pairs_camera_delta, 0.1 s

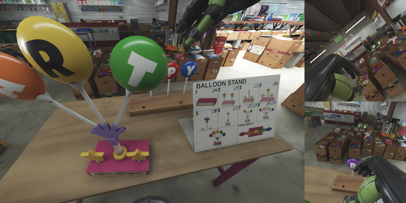R 71 -145 226, -55 54 63, 1 -75 66, 64, tips 15 7 125, 21 86 126, 4 86 126, -12 87 122, -28 89 109. L -543 -148 466, -9 19 98, 10 98 -18, 22, tips 16 -28 125, 24 -65 126, 6 -66 125, -10 -40 66, -21 -39 60. Base. Camera 462, 0 -78 -63

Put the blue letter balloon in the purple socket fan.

R: position x=+20 y=-18 z=+45 rotation rx=+0.5 ry=+4.9 rz=-7.7 grip=+1 thumb thumb_x=+0 thumb_y=+0 thumb_z=+0 index index_x=+0 index_y=+0 index_z=+0 middle middle_x=+0 middle_y=+0 middle_z=+0 ring ring_x=+0 ring_y=+0 ring_z=+0 little little_x=+0 little_y=+1 little_z=+0 | L: position x=+0 y=+0 z=+0 rotation rx=-0.1 ry=+0.0 rz=+0.0 thumb thumb_x=+0 thumb_y=+0 thumb_z=+0 index index_x=+0 index_y=+0 index_z=+0 middle middle_x=+0 middle_y=+0 middle_z=+0 ring ring_x=+0 ring_y=+0 ring_z=+0 little little_x=+0 little_y=+0 little_z=+0 | base forward=+0 left=+0 turn_left=+0.0
